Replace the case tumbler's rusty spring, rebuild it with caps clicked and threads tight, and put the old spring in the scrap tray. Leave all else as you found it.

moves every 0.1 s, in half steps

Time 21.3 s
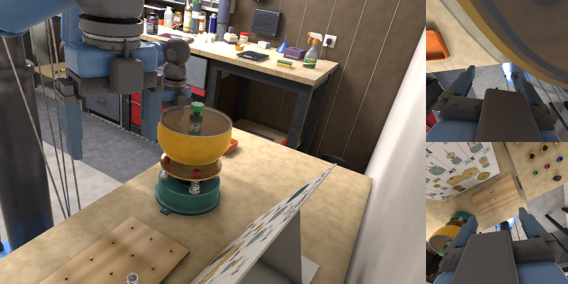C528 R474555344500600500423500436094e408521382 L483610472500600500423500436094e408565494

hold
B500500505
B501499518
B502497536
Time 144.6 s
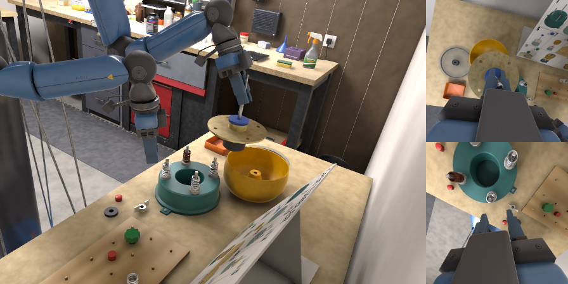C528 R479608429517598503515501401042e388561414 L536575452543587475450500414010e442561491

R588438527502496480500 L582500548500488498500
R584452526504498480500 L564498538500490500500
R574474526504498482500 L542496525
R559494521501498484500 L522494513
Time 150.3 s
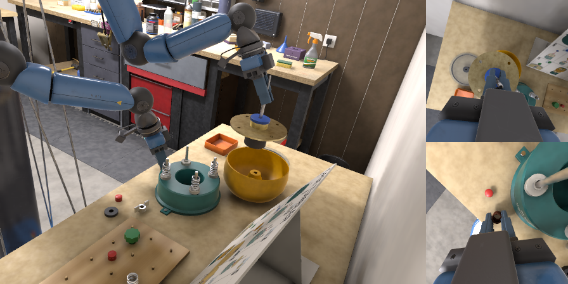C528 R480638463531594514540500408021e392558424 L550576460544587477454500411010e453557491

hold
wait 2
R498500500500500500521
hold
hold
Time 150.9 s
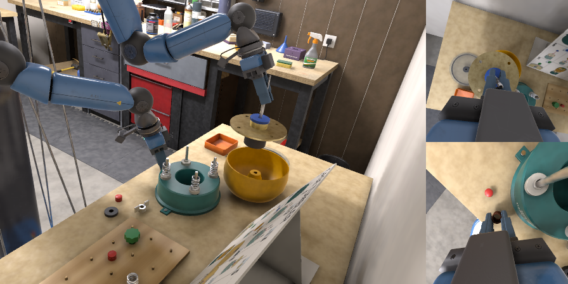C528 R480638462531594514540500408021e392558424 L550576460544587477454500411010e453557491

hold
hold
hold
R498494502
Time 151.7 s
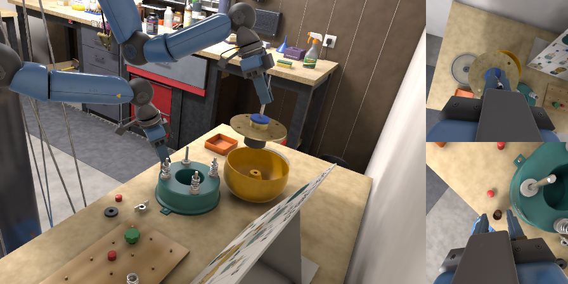C528 R480631462531594514540500408042e390559424 L550576460544587477454500411010e453557491

R484464480500508502500
R472472459500516502500
R462478427500526502500
R460482398499532504500
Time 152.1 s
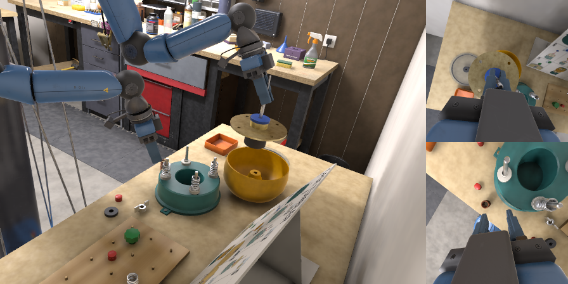C528 R475625453531594510528501404042e382562419 L550576460544587477454500411010e453557491

R465484382499534504500
R475488376498532502500
R485492374498530500500
R492492374498530500500 L498494502
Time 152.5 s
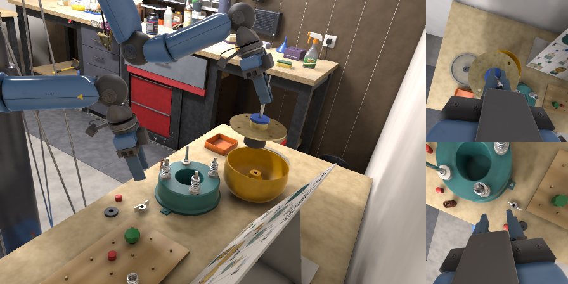C528 R469622423531595501502501400042e372565412 L549575460544587477454500411010e453557491

R498494373498528500500
R504496374498526500500
R508496375498526500500
R510498373498526500500
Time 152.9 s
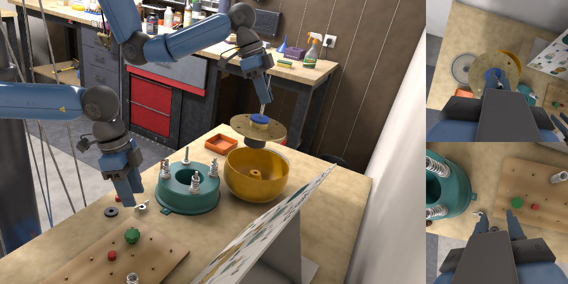C528 R471622395531595494481500402042e372565408 L549576460544587477454500411010e453557491

R515500372498524498500
R520502373498522498500
R521504380498520498500
R522506386498518498500
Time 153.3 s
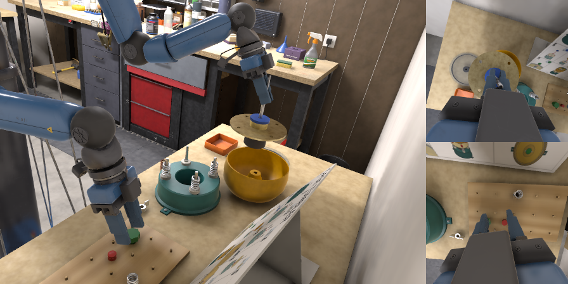C528 R474622371531595490467500406042e380563402 L549576460544587477454500411010e453557491

R520508404498516498500
R518508426498512498500
R512510451
R505508475498504500500
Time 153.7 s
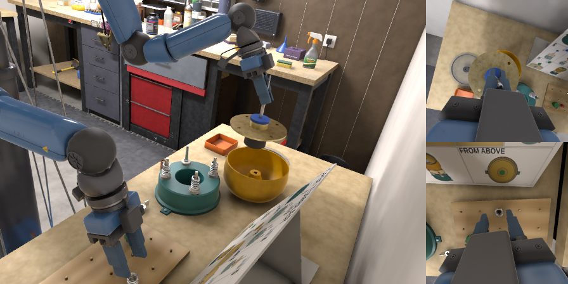C528 R479625355531594487459501409042e388560395 L550576460544587477454500411010e453557491

R500504490
hold
hold
hold
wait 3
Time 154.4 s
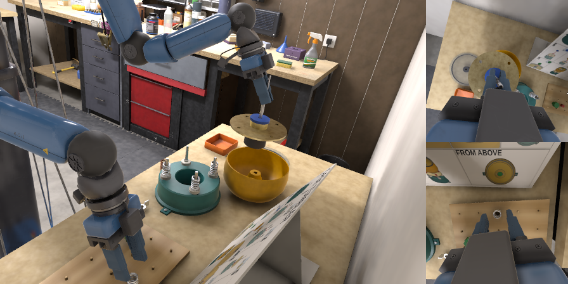C528 R479626353531594486458500409042e389559395 L550576460544587477454500411010e453557491

R500512502
R499526504
R498536502
R498538500
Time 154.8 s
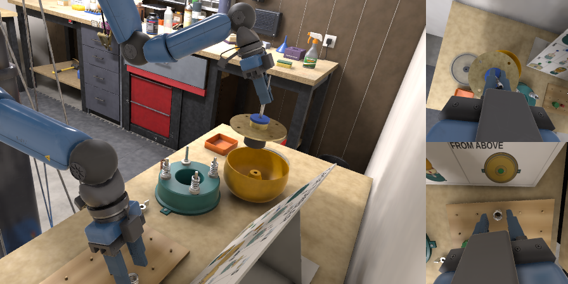C528 R479631354531594486458500409042e390559395 L549576460544587477454500411010e453557491

R498530500
R498518502
R496508501
hold
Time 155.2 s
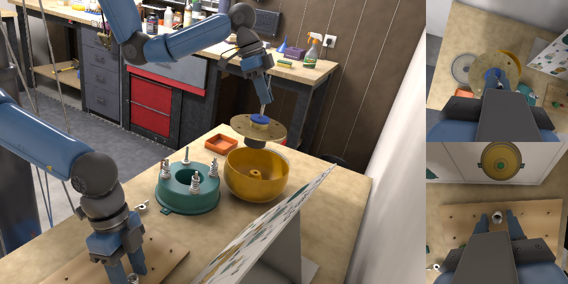C528 R479636354531594486458500409042e391558394 L550576460544587477454500411010e453557491

hold
R498498500500500500460
R498498500500500500460
R498498500500500498460
hold
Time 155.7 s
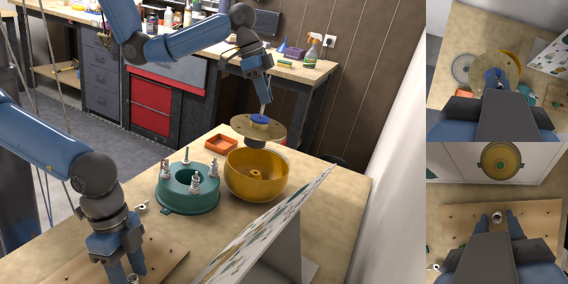C528 R479636354531594486458500409042e390559394 L550576460544587477454500411010e453557491

R498498502500500500500
R498498502500500500471
hold
hold
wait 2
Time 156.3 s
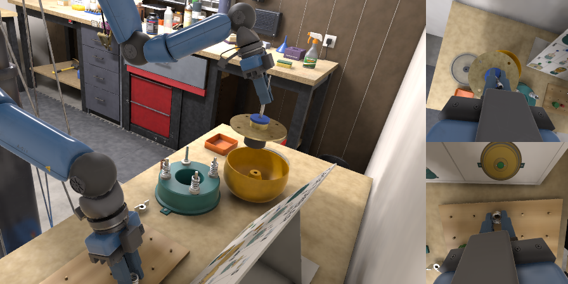C528 R479636354531594486458500409020e390559394 L550576460544587477454500411010e453557491

R498484500
R500470502500498500500
R501460515500494500500
R504454531500488502500
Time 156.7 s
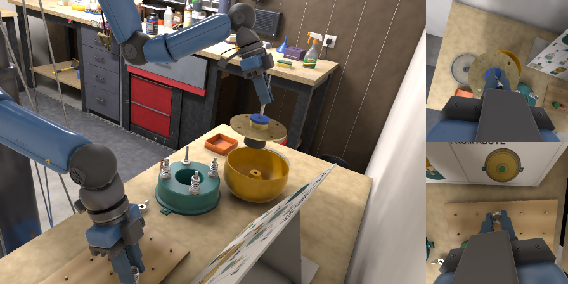C528 R479631355531594487460500408020e389559395 L550576460544587477454500411010e453557491

R510446559500480502500
R515440585502474502500
R516444601502472502500
R518450608502472502500
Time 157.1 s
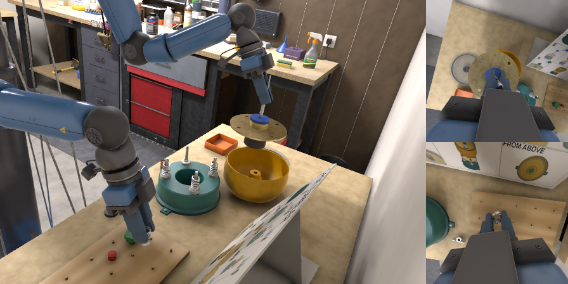C528 R482618372532595492477500403020e387561400 L550576460544587477454500411010e453557491

R520458610502474500500
R519462612502474500500
R519466614500476500500
R521468615500476498500
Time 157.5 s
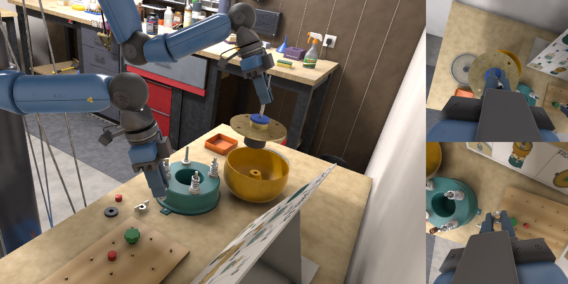C528 R487610397532595499496500400020e389561406 L550576460544587477454500411010e453557491

R521472615502476498500
R521476615502478498500
R520482617500480498500
R520484617500480498500
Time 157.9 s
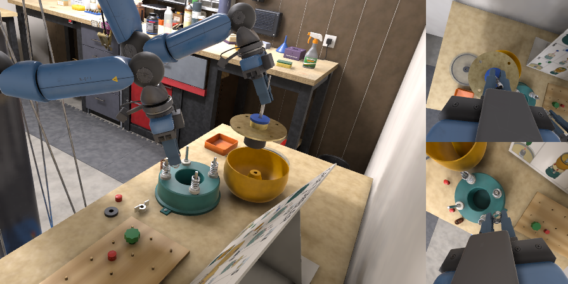C528 R492605423532594504513500401020e393559413 L550576460544587477454500411010e453557491

R519488612502482498500
R517492604502484498500
R513498586500486498500
R510502568500490498500
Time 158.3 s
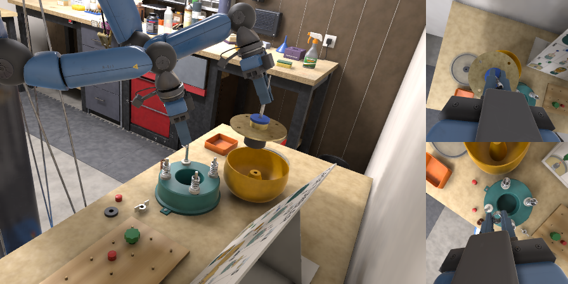C528 R496604446532594509526500403020e400555421 L550576460544587477454500411010e453557491

R505506542502494498500
R501508523502496498500
R500504508500498500500
R498500502
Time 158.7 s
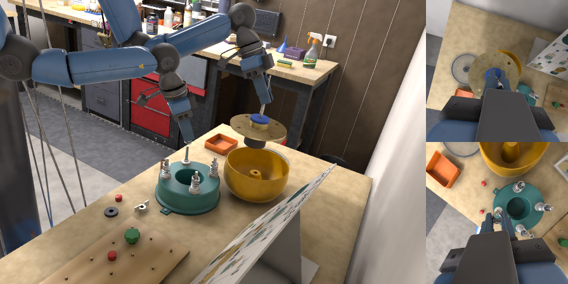C528 R497606452532594510529501404020e402554423 L550576460544587477454500411010e453557491

hold
hold
R498514500
R498534500
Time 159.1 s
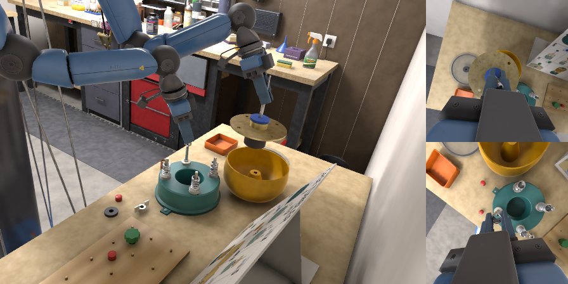C528 R497608452532594510529500404020e402554423 L550576460544587477454500411010e453557491

R498548500500500498500
R498552500
R498544500
R500528500
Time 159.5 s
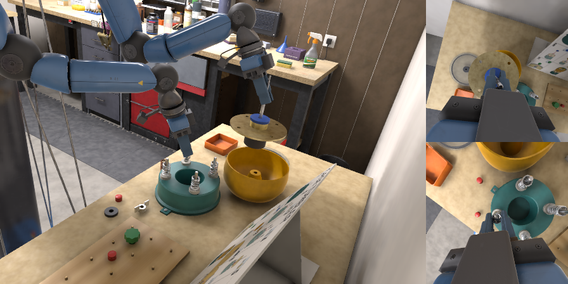C528 R498619452533594510529500404020e402553423 L550576460544587477454500411010e453557491

R498514502
R495504503
R493500503
R494500499
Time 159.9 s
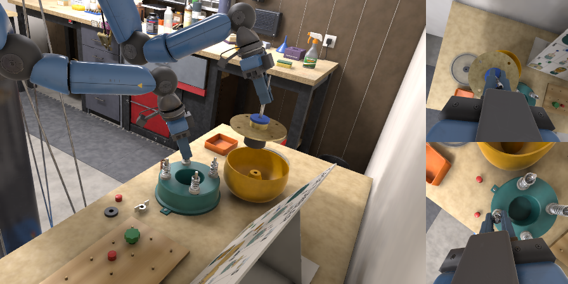C528 R497620452533594510529500404020e402553423 L549576460544587477454500411010e453557491

R496498497
R499500496
hold
R500498500
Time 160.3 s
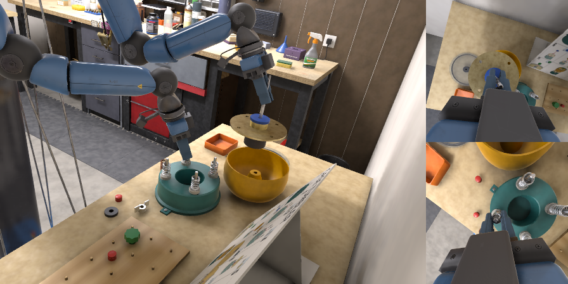C528 R497620452533594510529500404020e402553423 L550576460544587477454500411010e453557491

R500500502
hold
R496500501
hold
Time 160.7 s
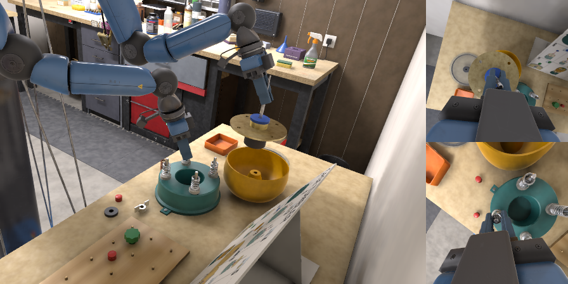C528 R497621452533594510529500404020e402553423 L550576460544587477454500411010e453557491

hold
hold
R498500500
R498502500500500500521
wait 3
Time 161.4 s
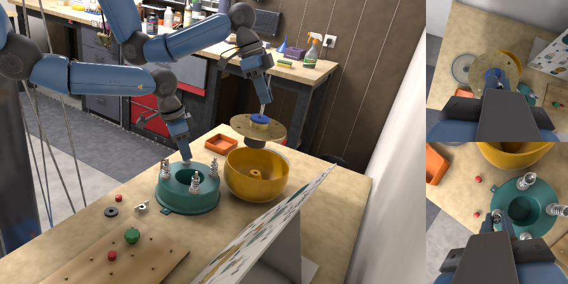C528 R497621452533594510529500404020e402553423 L549576460544587477454500411010e453557491

hold
hold
R498496502
R498482502
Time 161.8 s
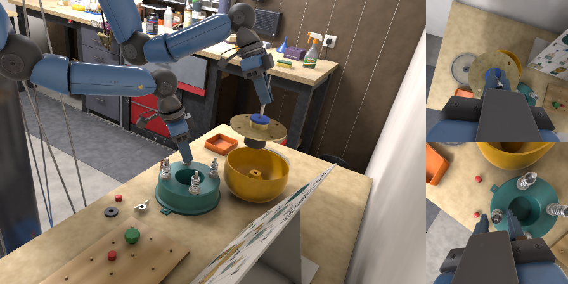C528 R497621452533594510529500404041e402553423 L550576460544587477454500411010e453557491

R498466502
R498450500
R496442499500500500494
R493448496500500502500
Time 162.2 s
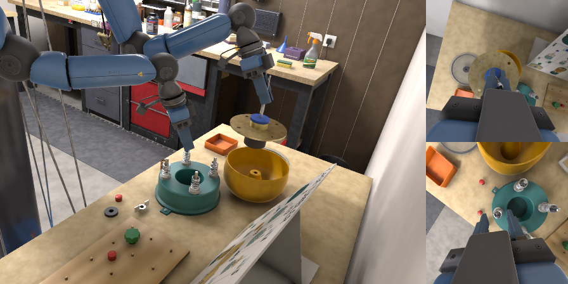C528 R497610452533594510529501404041e401554423 L550576460544587477454500411010e453557491

R482464488499502504500 L494492499
R456478468498504510500 L483484494
R429490450497508516500 L466478485500502500500
R411508436496510520500 L434476466500506500500
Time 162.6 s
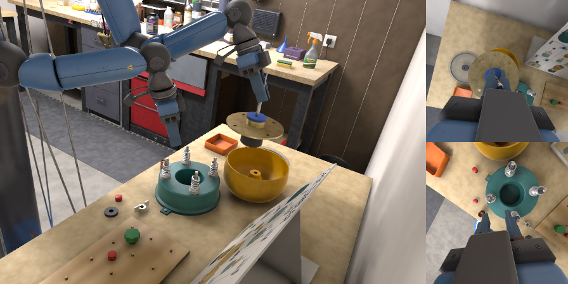C528 R486606444525597507525501403035e396557420 L545573457543587477453500412010e451557491

R404526431495510522500 L406478452500510498500
R404544433495510522500 L390482442500512498500
R409556438495510522500 L388486442500512500500
R420564444496510520500 L390494442498512500500
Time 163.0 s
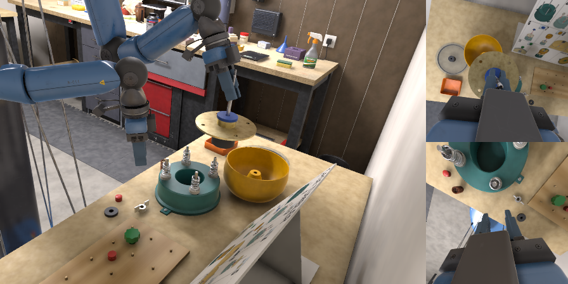C528 R468615431511599504518502402035e383562414 L524571446542587474447500415010e438562490

R432566453494508517500 L395500445498512500500
R450562465495506513500 L411508455500510500500
R465552474496504507500 L432516465500508500500
R479538485497502504500 L457530479
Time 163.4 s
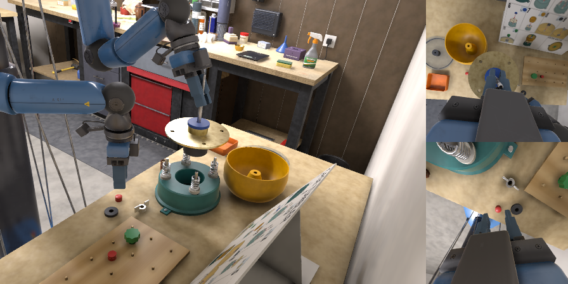C528 R456630422501600500513500401035e377564412 L504575435540587471441500420010e426565492

R489524494500502502500 L479544492
R496510499 L492554498
L498556502
L497542504
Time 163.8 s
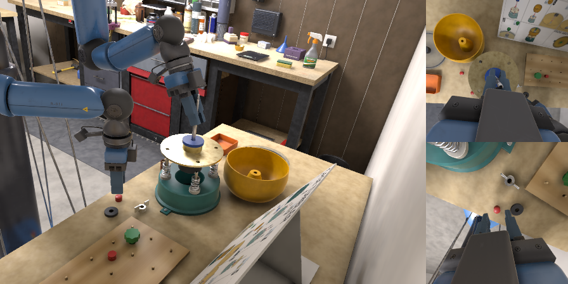C528 R455632422500600500512500401035e376564412 L503587434540587470441500420010e420566496

L497524504
L498506502
hold
L498494500
L498494500
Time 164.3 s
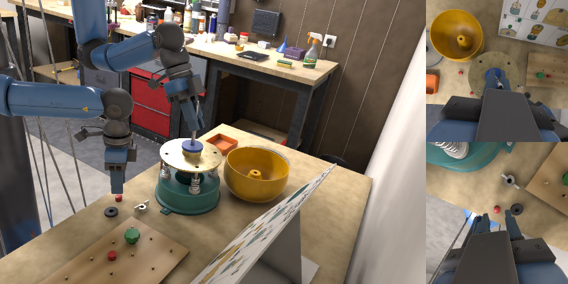C528 R455632421500600500512500401035e376564412 L503590434540587471441500420010e419566497

hold
hold
R500512500 L498498502498504498500
R500526500 L498502502
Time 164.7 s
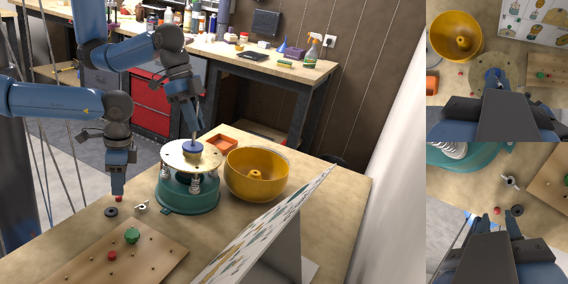C528 R456634421500600500512500401035e376564412 L503591434540586469439500421010e419566497

R498534502 L498504500
R498536502 L498504500500502500500
R498528500 L498502502
R498518500 L497498504
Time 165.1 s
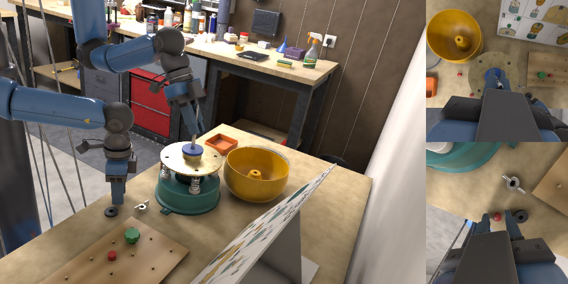C528 R456641422500600500512500401035e378564412 L503592434540586469438500421010e418566498

R498508500
L496496501
hold
L496496499
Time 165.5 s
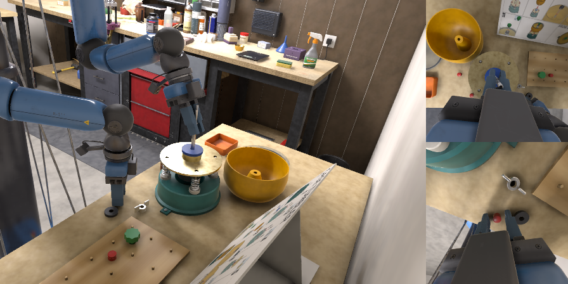C528 R455642421500600500512500401035e378564412 L503593434540586469438500421010e418566498

L498496500
R500500502500500500464 L498496502
L498496502
hold
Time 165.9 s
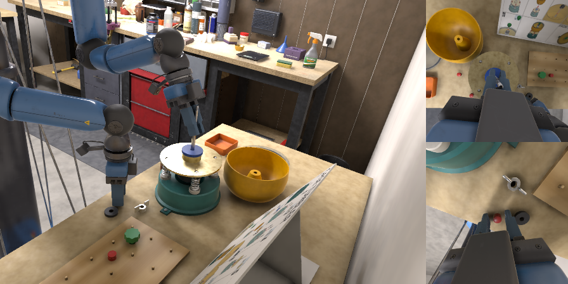C528 R456642422500600500512500401035e378564412 L503593434540586469438500421010e418566498

R498498500
hold
hold
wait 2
L498500502
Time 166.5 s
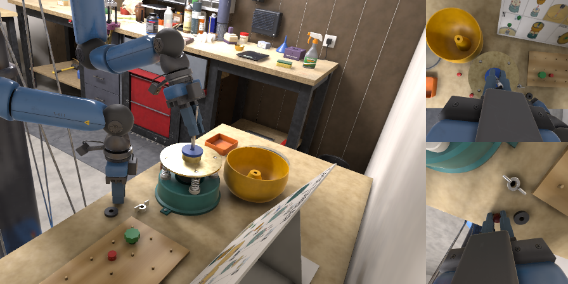C528 R456642422500600500512500401017e378564412 L503593434540586469438500421010e418566498

L498508502
L498510502
L498510500500500500532
hold
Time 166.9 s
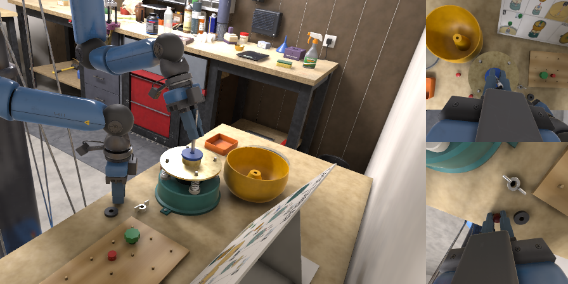C528 R456642422500600500512500401017e378564412 L503596434540586469438500421010e418566498

hold
hold
hold
hold
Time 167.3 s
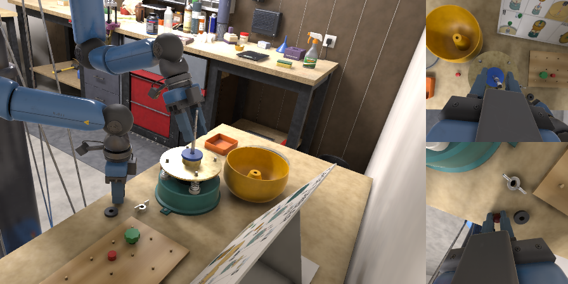C528 R455642422500600500512500401017e378564412 L503596434540586469438500421042e417566498

L500500502
L495488505
L488474510
L481462514
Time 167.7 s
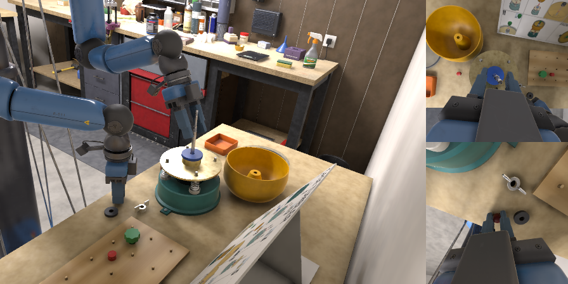C528 R455642422500600500512500401017e378564412 L502593435540586469438500421042e417566499

L478456518500500500494
L481466525502498502500
L485486534505496507500
L486512556508490518500
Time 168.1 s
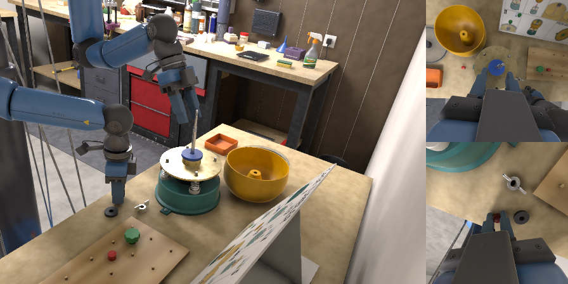C528 R455642422500600500512500401017e378564412 L497587441538588471440500420041e415566500

L486536579513486527500
L486560587516482532500
L486580585519480535500
L487592573520482533500
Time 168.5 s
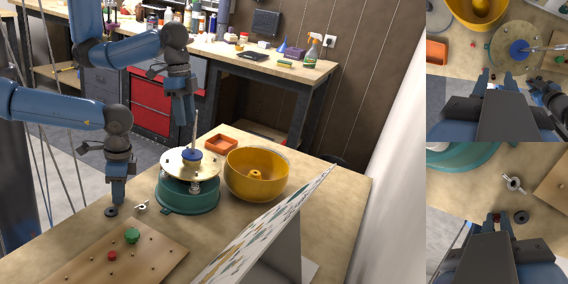C528 R455642422500600500512500401017e378564412 L494599459519597485451496413036e414566501

L488598559519482526500
L491598543516486522500
L494594529513490517500
L496580518508492510500
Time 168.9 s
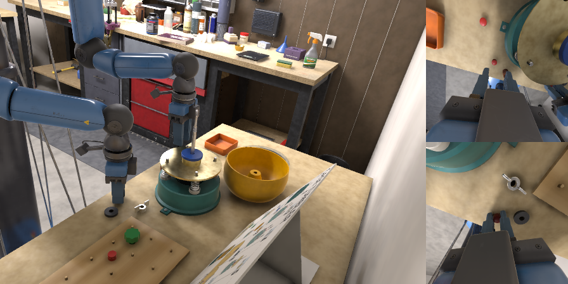C528 R455642422500600500512500401017e378564412 L492621469502600498461499408036e417566500

L496562507505496505500
L499540504
L500522502
L500510500
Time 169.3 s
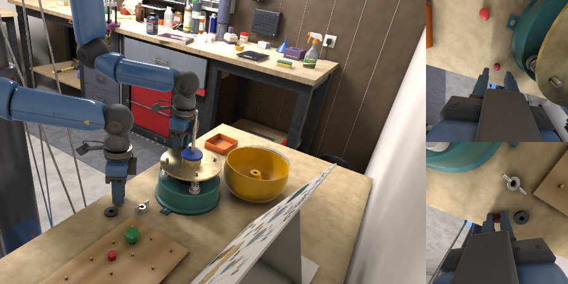C528 R455642422500600500512500401017e378564412 L492631470500600500463500407036e418566500

hold
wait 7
L500500500
hold
L502500500
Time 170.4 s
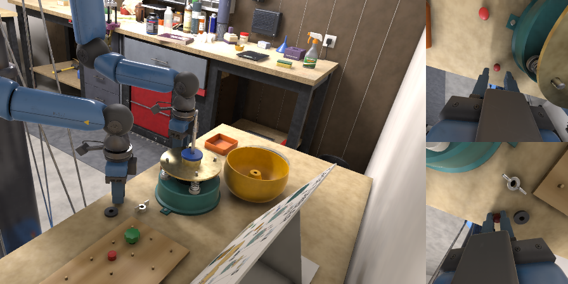C528 R455642422500600500512500401017e378564412 L492632470500600500463500407036e418566500

hold
hold
L498512500
L498526500
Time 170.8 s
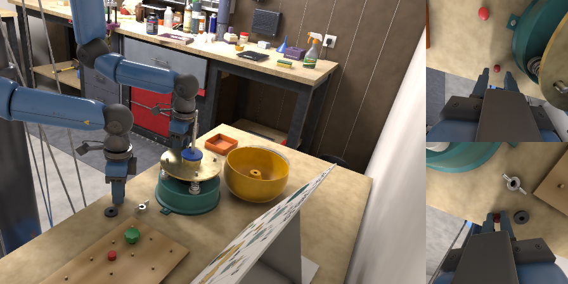C528 R455642422500600500512500401017e378564412 L492634470500600500463500407036e418566500

L500536500
L500538500500498500500
L500530500
L500518500
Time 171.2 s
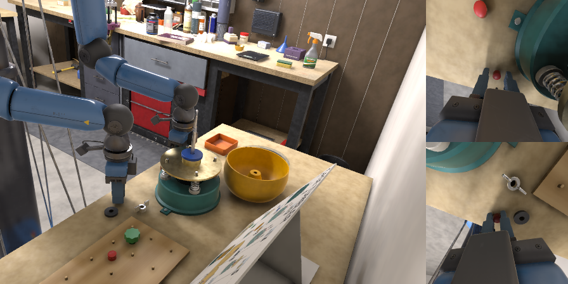C528 R455642422500600500512500401017e378564412 L492641470500600500464500407036e419566499

L498508500
hold
hold
L500500500500500500464
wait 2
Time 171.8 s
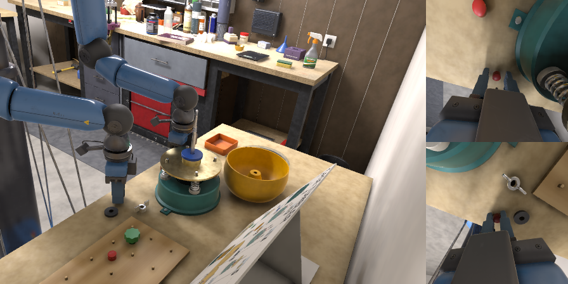C528 R455642422500600500512500401017e378564412 L492642470500600500464500407036e419566499

hold
hold
hold
hold
hold
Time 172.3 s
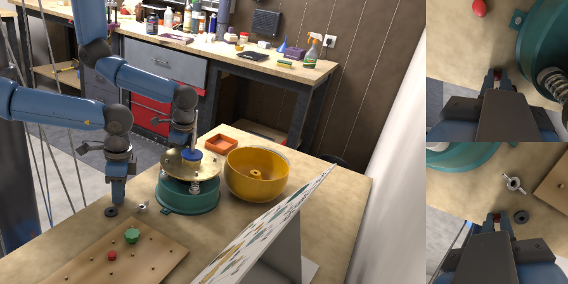C528 R455642422500600500512500401017e378564412 L492642470500600500464500407017e419566499

L500486500
L504472501
L522462501500504500500
L547454498500506500500
